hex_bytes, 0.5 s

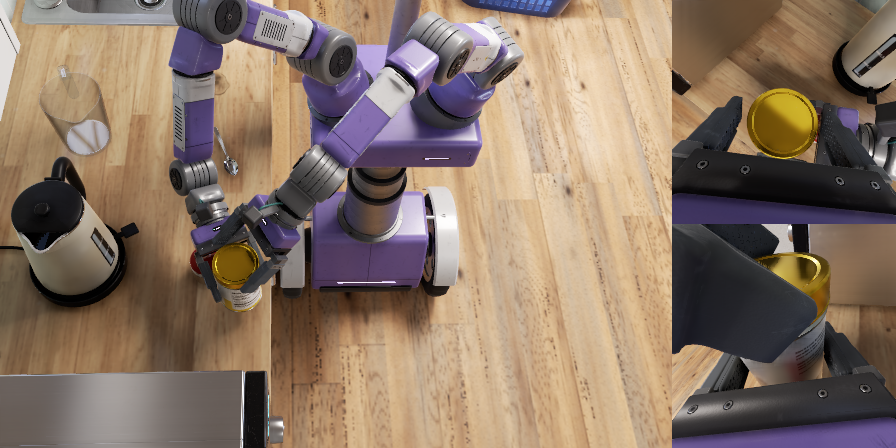R -108 1165 513, 42 29 -86, -90 0 -44, 80. L -111 1083 520, -60 71 -36, -52 0 86, 94. Camera 1268, 5 87 48, 100 -6 0

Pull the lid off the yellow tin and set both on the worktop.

80080080080080080040C7F97FD81180E7ED80E6CF
